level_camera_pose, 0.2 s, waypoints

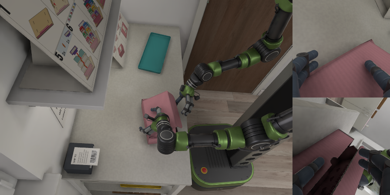R 234 941 545, -36 34 -87, 45 -75 -48, 67, tips 0 -42 145, 12 42 146, -12 41 147. L 71 933 489, -40 77 50, 42 -33 84, 91, tips 0 55 145, 12 -53 147, -12 -53 147. Base. Camera 1823, 6 83 55, 100 -7 0
R558735386464534413545425452067t500500500i500500500m500500500 L518733372460577550542467584091t500500500i500500500m500500500 B500500500

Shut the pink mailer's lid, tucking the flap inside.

R557736386464534413538420453067m500501500 L518734372460577549542468585088t500496501m500501501
